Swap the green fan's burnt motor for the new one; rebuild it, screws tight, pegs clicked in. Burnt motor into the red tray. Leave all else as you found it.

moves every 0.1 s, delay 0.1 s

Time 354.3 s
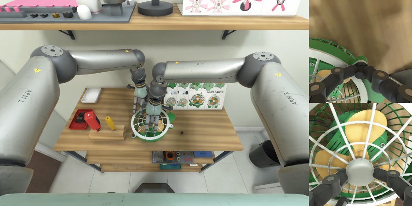C550 R497638338485599496501496400032t500474644i523578645m500524645r477577645e574545319 L487639368511599495545500589008t500514644i523411640m500488646r477414641e434541319 E500550

Lt500483492i500499499m500526486
Lt500494498m500509497r500500501
Lt500501500i500501501m500499500r500499500
hold
Lt500501500i500501501
L499501500m500500499r500500499
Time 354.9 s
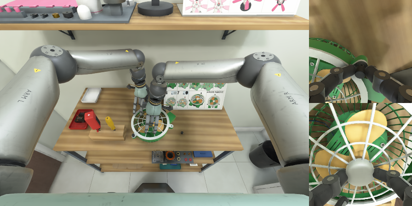C550 R497639338485599496501496400032t500474644i523578645m500524645r477577645e574545319 L487639368511599495545500589012t500515645i523410639m500486647r477414641e434541319 E500550

Lt500502500m500498500
Lt500503500m500497500
Lt500503499
Lm500499500
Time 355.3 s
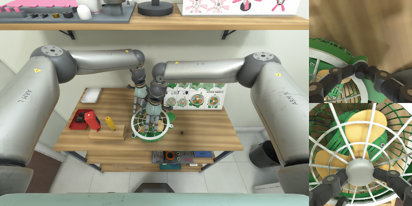C550 R497639338485599496502496400032t500474644i523578645m500524645r477577645e574545319 L487640368511599495545500589015t500517645i523411640m500484646r477415641e434541319 E500550

Lt500501500i500498499m500499500r500498499
Li500492494r500491495
Lm500499500r500488492
Lr500488492
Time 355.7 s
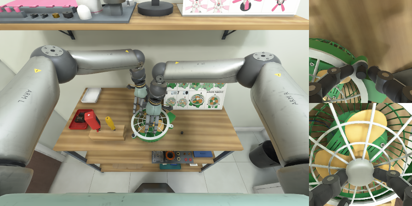C550 R497639338485599496502496400032t500474644i523578645m500524645r477577645e574545319 L487640368511599495545500589019t500519644i523408638m500483647r477407636e434541319 E500550

Lr500492494
Li500491492r500495496
Lr500498498
Li500492493r500497497
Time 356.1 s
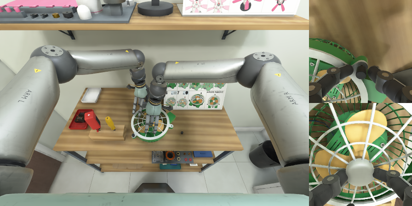C550 R497639338485599496502496400032t500474644i523578645m500524645r477577645e574545319 L487640368511599495545500589019t500519644i523403634m500482647r477400631e434541319 E500550

Li500494495
hold
L500496500
L500491500
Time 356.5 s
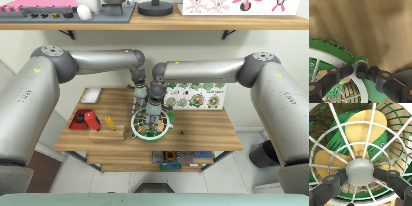C550 R497639338485599496502496400032t500474644i523578645m500524645r477577645e574545319 L487640368511599495545500589019t500519644i523399630m500482647r477400631e434541319 E500550

L500489500
L499489500
L499493500
hold
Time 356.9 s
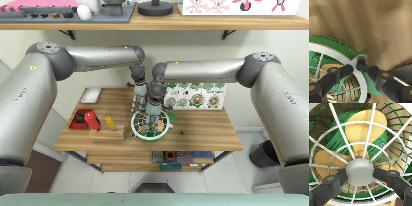C550 R497639338485599496501496400032t500474644i523578645m500524645r477577645e574545319 L487635368511599495545499589019t500519644i523398629m500482647r477400631e433538319 E500550

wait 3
Lt500498500m500503500r500498498
Lt500496500m500505500
hold
Lt500496500m500505500r500497497
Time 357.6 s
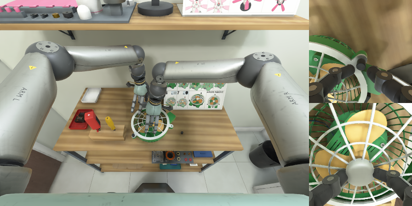C550 R497639338485599496502496400032t500474644i523578645m500524645r477577645e574545319 L487635368511599495545500589013t500517644i523398629m500486647r477401632e433538319 E500550

Lt500496500m500505500
Lt500496500m500505500
Lt500496501m500505500
Lt500496501m500505500
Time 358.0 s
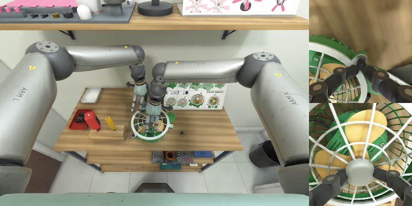C550 R497639338485599496502496400032t500474644i523578645m500524645r477577645e574545319 L487635368511599495545500589004t500513644i523398629m500491647r477401632e433538319 E500550

Lt500496500m500504500
Lt500495500m500503500
Lt500496498m500506497r500497497
Lt500486493i500502502m500521488r500499499
Lt500482491i500507506m500527484r500504503
Lt500489495i500508507m500517492r500509507
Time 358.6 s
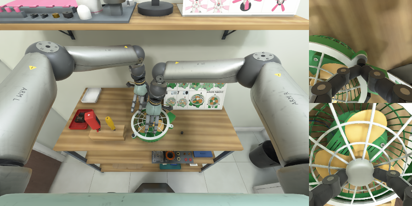C550 R497639338485599496502496400032t500474644i523578645m500524645r477577645e574545319 L487635368511599495545500589000t500508644i523398630m500496646r477402633e433538319 E500550

Lt500497498i500508506m500506497r500510507
Lt500499499i500507505m500504498r500503502
L500503499t500499499i500502501m500504498r500498498
L500505499i500497498m500504498
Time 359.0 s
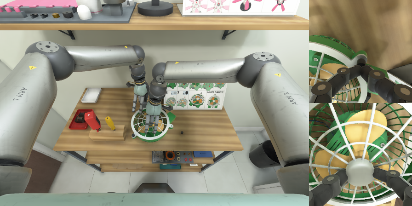C550 R497639338485599496502496400032t500474644i523578645m500524645r477577645e574545319 L487635368511599495545500589000t500509645i523411640m500495646r477411640e433538319 E500550

L499506499t500498499i500494495r500498498
L499506499i500493495m500503499r500501500
L500506500t500498499
Lt500487493i500495496m500519490r500499500
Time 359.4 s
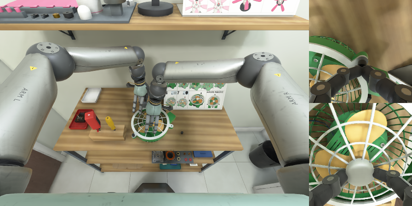C550 R497639338485599496501496400032t500474644i523578645m500524645r477577645e574545319 L487636368511599495545499589000t500510644i523408638m500496645r477410638e433539319 E500550

Lt500476485i500498498m500534476r500501501
Lt500470481i500501501m500541467r500506503
L501504499t500471481i500502501r500505503
L502504499i500502501r500506504
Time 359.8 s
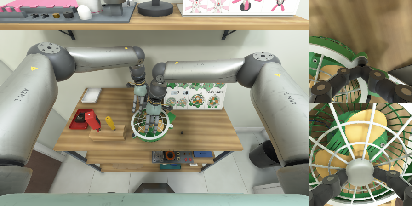C550 R497639338485599496501496400032t500474644i523578645m500524645r477577645e574545319 L487636368511599495545499589000t500508643i523408638m500497644r477412640e433539319 E500550

Li500502501r500507504
Li500505503m500540468r500505503
L501504499t500471481i500506503m500541468r500502501
Li500506503r500501500
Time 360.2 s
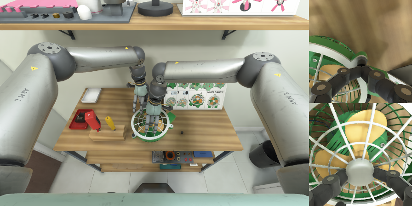C550 R497639338485599496501496400032t500474644i523578645m500524645r477577645e574545319 L488636368511599495545499589000t500508643i523411640m500497644r477419644e434539319 E500550

Li500505503
L501505499i500505502r500502500
L501506498i500504502r500502501
L501508498r500502501
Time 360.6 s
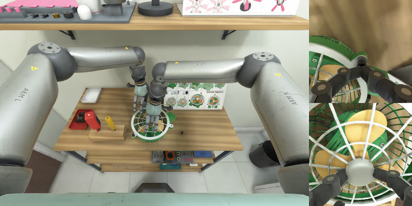C550 R497639338485599496501496400032t500474644i523578645m500524645r477577645e574545319 L488636368511599495545499589000t500508643i523420644m500497644r477421644e434539319 E500550

L500509498i500502501
L500510499
hold
hold
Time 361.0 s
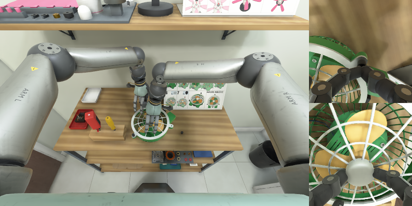C550 R497639339485599496501496400032t500474644i523578645m500524645r477577645e574545319 L487636369511599496545499589000t500508643i523422645m500497644r477422645e434539319 E500550

hold
L501511497
L501512497
L501513497
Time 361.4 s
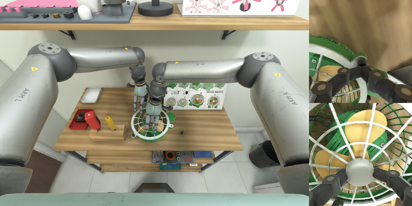C550 R497639339485599496501496400032t500474644i523578645m500524645r477577645e574545319 L487637369511599496545499589000t500508643i523422645m500498644r477422645e433539319 E500550

L501514497
hold
L500511497m500540469
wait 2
R500509498t500517495m500473491 L500507498
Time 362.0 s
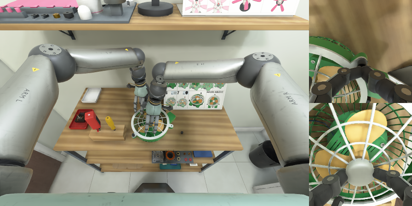C550 R497639339485599496501496400032t500474644i523578645m500524645r477577645e574545319 L488638369511599496545499589000t500508643i523422645m500498644r477422645e433540320 E500550

R500506498t500499500m500499500 L500503499
R500503499m500500501 L500499499
R500501499m500500501e499496501 L499495499
R501499498t500499500m500499500 L499491499m500541467
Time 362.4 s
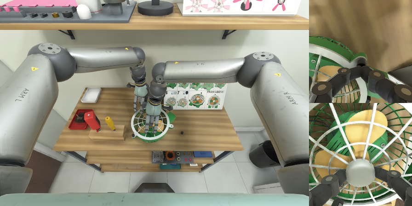C550 R497639338485599496502496400036t500472644i523578645m500526646r477577645e574545318 L488637367511599495545500589000t500508643i523422645m500497645r477422645e434539318 E500550

Ri500502499m500499499r500502499 L500489499t500471482
Rt500494500i500505498m500504499r500505498 L500491498
Rt500492501i500512494m500507500r500512494 L500494498
R500500499t500491501i500514492r500517490
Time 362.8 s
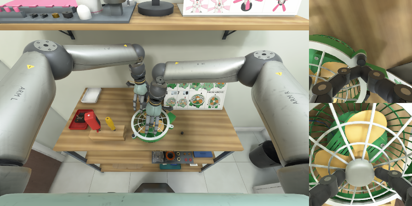C550 R498639337485599496502496400044t500468644i523583642m500530646r477583642e574544318 L488633367511599495545500589000t500507643i523422645m500497645r477422645e433537318 E500550

Rt500492501i500513491 L500499499
Ri500512492m500501500r500510493 Lt500476486i500505502m500535474r500506502
Ri500510493r500507495 Lt500482490i500507503m500528482r500507503
Ri500506495r500505496 Lt500488494i500507503m500519489r500507503
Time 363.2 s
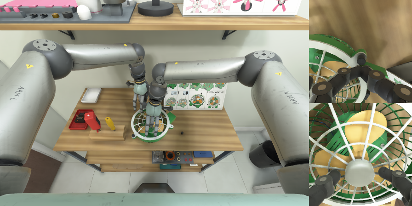C550 R497639337485599496502496400053t500462645i523598633m500533646r477597634e574544318 L488633367511599495545500589000t500507644i523424646m500497645r477425646e433537318 E500550

Rt500498501r500505496 Lt500495497i500507503m500510495r500507503
Ri500501499 L501500498t500501499i500503501m500501499r500504501
Rt500499501 Li500494497r500493497
Ri500503498 L501500498t500500499i500487494m500501499r500486494
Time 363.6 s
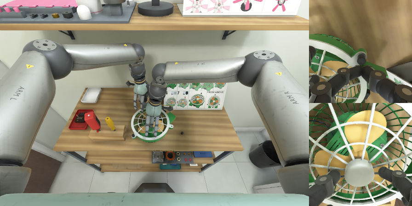C550 R497639337485599496502496400053t500462645i523600632m500533646r477602629e574544318 L488633367511599495545500589000t500510644i523429648m500495645r477430648e433537318 E500550

Rt500499500i500504497 Li500485493r500484493
Rt500499500i500502498 Li500487494r500487494
Rt500499500 Lt500505501i500478485m500495502r500478485
R500493499t500503500m500497500 L500494497t500508501m500488502
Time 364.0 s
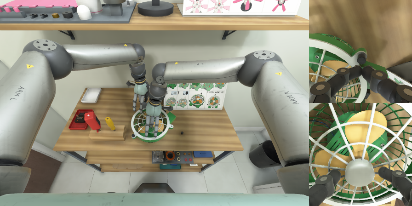C550 R497639337485599496502496400052t500463645i523601630m500533646r477602629e574544318 L488633367511599495545500589000t500511644i523413641m500495645r477414641e433537318 E500550

R501480499t500507500m500493500 L501484494500498500500t500510501i500488491m500486502
R510472497500502500500t500510499m500495500 L504480485499493500500t500510500i500495496m500486500
R526473493499504499500m500495500 L508484470498487500500t500510500m500488500e487494497
R540483491498506499500t500506500m500495500 L512490460498483499500t500511500m500489500e481497496
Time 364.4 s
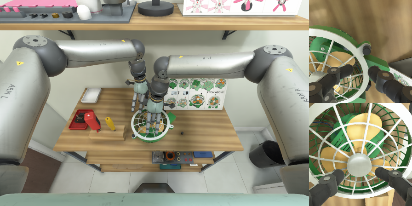C550 R503629336486599496499496400039t500470645i523600631m500527646r477602629e580538316 L490627360512599494536501593026t500522644i523398630m500479647r477398629e429533316 E500550

R549496490498507499500t500505500 L514492457499481499500t500511500m500489500
R552506490498508499500t500504500i500502498m500494499r500499501 L513494459498482499500t500510500m500491499
R553511490498508499500t500514496i500499500m500479493r500495504 L511495463498483499500e489498497
R551516491499508500500t500502500i500503498m500498500r500501500 L509496470498486499500m500497500e493492497
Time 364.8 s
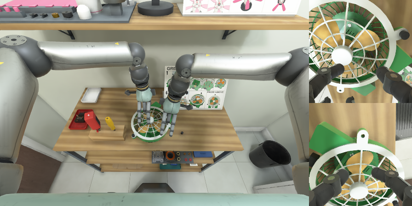C550 R521629333486599495489493401029t500475645i523600632m500521646r477602629e594539312 L495624345514599496513502599046t500533645i523398630m500469647r477398629e422534315 E500550

R547521491499507500500t500498501i500503498m500505502 L506497478499491499500t500501500m500499500
R541530491499506499500i500503498 L503499486499495500500
R530539494499505499500i500503497r500501499e517518490 L501499495499498500500
R520542496499503499500e507519495
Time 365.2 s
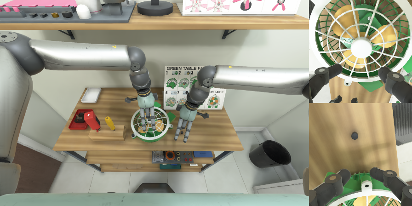C550 R540640329486599495479492403027t500476645i523601631m500521646r477602629e611544303 L497623338515599496500504600050t500534645i523398629m500467647r477398629e419531315 E500550

R511535497500502500500i500503497e502518498
R505522498500501500500
R502509498
hold
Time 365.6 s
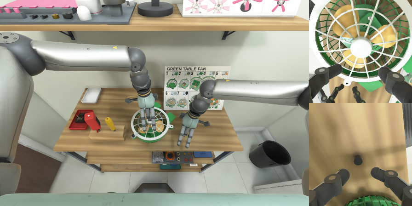C550 R545654328486599494476491403029t500475645i523600631m500522647r477603629e614552301 L497624338515599496500504600050t500534645i523398629m500467646r477398629e419532314 E500550

hold
hold
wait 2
R498499500
hold
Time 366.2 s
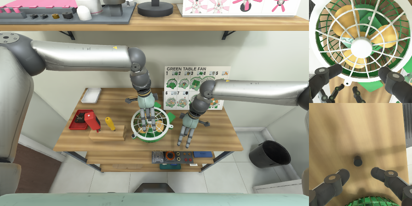C550 R545654329486599494476491403029t500475645i523600631m500522647r477603629e614552301 L497624338515599496500504600050t500534645i523398629m500467646r477398629e419532315 E500550

hold
R499499499
hold
R499500499 L499501498
R500506498 L498509498
R501512498 L497517498500499500500
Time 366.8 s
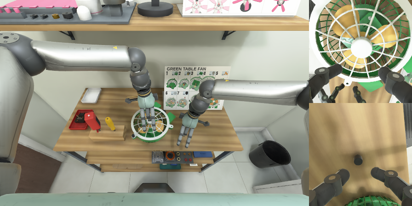C550 R545654329486599494476491403029t500475645i523600631m500522647r477603629e613553301 L497624338515599496500504600050t500534645i523398629m500467646r477398629e419533315 E500550

R500514499 L497520498
R500513499 L497520498
R500512499 L498517497
R499511499 L499514498
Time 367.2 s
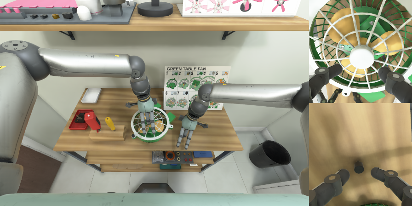C550 R545660328486599494476491403029t500475645i523600631m500522647r477603629e612556301 L496633337515599496499504600050t500534645i523398629m500467646r477398629e419538315 E500550

R499506499 L500512499
R499501499 L500511499
L499507499
hold
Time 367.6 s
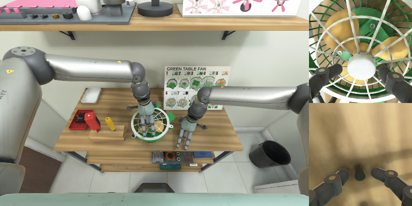C550 R545663329486599494476491403029t500475645i523600631m500522647r477603629e612557301 L496639337515599496499504600050t500534645i523398629m500467646r477398629e420541316 E500550

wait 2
R500499499
hold
R500499499 L499498499
R500499499
hold
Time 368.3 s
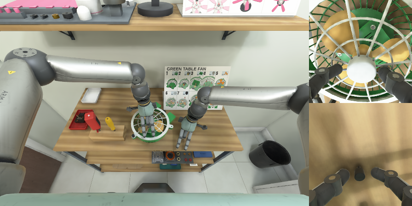C550 R545663328486599494476491403029t500475645i523600631m500522647r477603629e612557301 L496639337515599496499504600050t500534645i523398629m500467646r477398629e420541316 E500550

hold
hold
R499499499
hold
hold
R499499499
hold
hold
hold
R499499499
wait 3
Rt500504500i500502498m500496500 Lt500497500m500503500
Rt500505500m500495500 Lt500495500m500505500
Rt500506500m500495500
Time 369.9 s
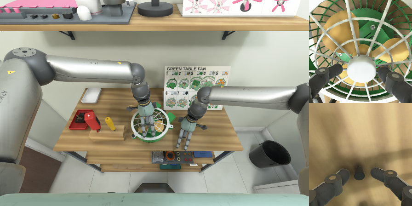C550 R545663328486599494476491403026t500477645i523600632m500521647r477603629e612557301 L496639337515599496499504600048t500533645i523398629m500468647r477398629e420541316 E500550

Rt500505500i500503497m500495500 Lt500495500m500505500
Rt500505500m500495500 Lt500495500m500505500
Rt500505500m500495500 Lm500505500
Rt500505500m500495500 Lt500501500m500505500
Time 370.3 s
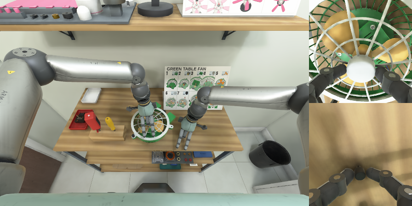C550 R545663328486599494476491403013t500483645i523599632m500514647r477603629e612557301 L496638337515599496499504600037t500529645i523398629m500474647r477398629e420541316 E500550

Rt500501500m500499500 Lt500497500m500505499
Rt500506498i500502498m500490496r500498502 Lt500490498i500504504m500514496r500503502
Rt500511495i500499500m500481491r500495504 Lt500484495i500506505m500522492r500505504
Rt500516493i500496503m500476488r500494505 Lt500483494i500506505m500523491r500506505
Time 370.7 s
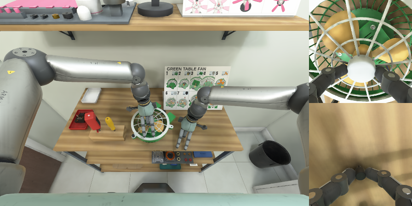C550 R545663328486599494476491403011t500484645i523598633m500513647r477602630e612557301 L496638337515599496499504600035t500528645i523399631m500476647r477400630e420541316 E500550

Rt500516493i500495504m500478489r500494505 Lt500482495i500506505m500524491r500506505
Rt500516493i500496503m500477489r500494505 Lt500483495i500506505r500506505
Ri500498502r500493505 Li500507505r500507504
Ri500498501r500493505 Lr500507504
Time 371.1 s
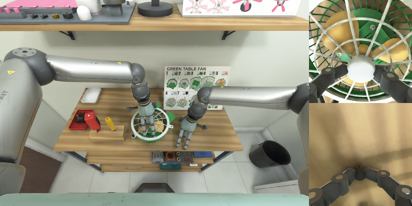C550 R545663328486599494476491403009t500485645i523591639m500512646r477593637e612557301 L496639337515599496499504600033t500527645i523408638m500476646r477408637e420541316 E500550

Ri500498501r500493504 Lr500507504
Rr500493504 Li500503502r500505503
R499492500r500493504 Li500504502r500505503
R498480500i500503498r500493504 L500500499r500505503
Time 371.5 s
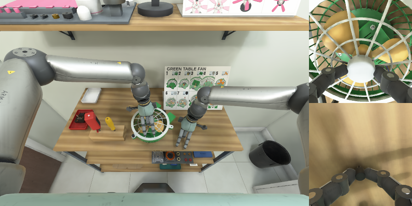C550 R545662328486599494476491403009t500485645i523585643m500512646r477585642e612556301 L496639337515599496499504600033t500527645i523413641m500476646r477415641e420541316 E500550

R494468500
R488458499e496478506 Li500504502r500505503
R482453500e492476507
R479451500e489474508 Li500504502r500504502
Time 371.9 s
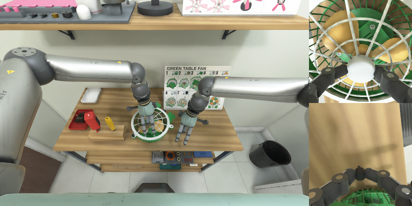C550 R540644329486599495476491403009t500485645i523585642m500512646r477580644e612547303 L496637337515599496499504600033t500527645i523417643m500476646r477420644e420540316 E500550

R474458501 L499501499
R466468501 Li500503501
R468484502
R478503501 Li500503501
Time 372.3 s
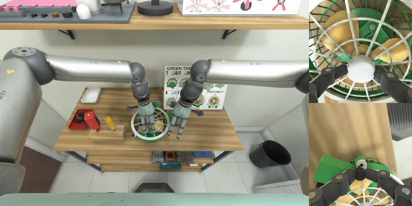C550 R528631330486599495476491403009t500485645i523585642m500512646r477580644e603540308 L496638337515599496499504600033t500527645i523421645m500476646r477422645e420541316 E500550

R489511500500499500500
R496507499
hold
hold
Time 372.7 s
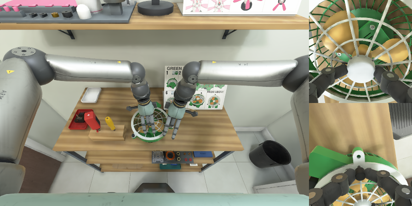C550 R525634330486599494477491403009t500485645i523585642m500512646r477580644e600542309 L496638337515599496499504600033t500527645i523422645m500476646r477422645e420541316 E500550

hold
R501503498500501500500
R502507498500502500500
R501508498 L500501499
R500506499
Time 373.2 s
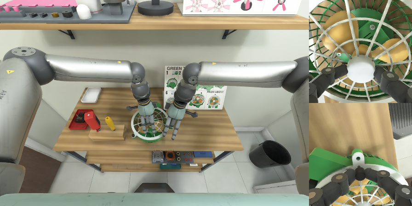C550 R525636330486599495475491403009t500485645i523585642m500512646r477580644e601543309 L496638337515599496499504600033t500527645i523422645m500476646r477422645e420541316 E500550

R500505499
R500504499
hold
hold
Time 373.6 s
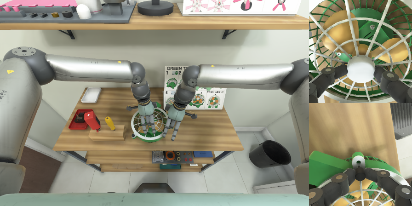C550 R525638330486599495475491403009t500486645i523585642m500512646r477580644e600544310 L496638337515599496499504600033t500527645i523422645m500476646r477422645e420541316 E500550

R500498499
R501495499
R503494499
R505496498
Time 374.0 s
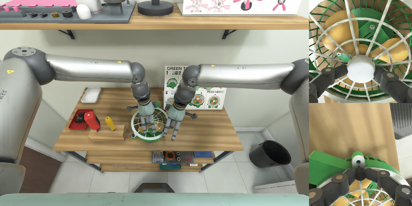C550 R526637330486599495475491403009t500486645i523586642m500512646r477580644e601544309 L496638337515599496499504600033t500527645i523422645m500476646r477422645e420541316 E500550

R504499498
R502501498
R501501499
hold
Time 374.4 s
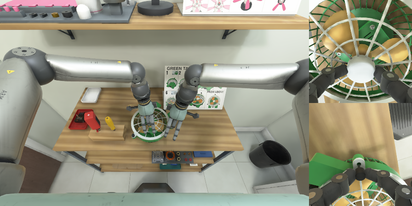C550 R527637329486599495475491403009t500486645i523586642m500512646r477580644e602544309 L496638337515599496499504600033t500527645i523422645m500476646r477422645e420541316 E500550

hold
hold
R499501499
R499503499
R500505498
